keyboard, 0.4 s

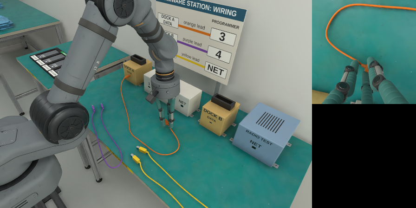R 48 568 572, 8 99 -11, -99 7 -11, 21. Base. Camera 611, 0 64 77, 100 0 0

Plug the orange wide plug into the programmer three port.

> a20 r24 w30 i2 e20 x21
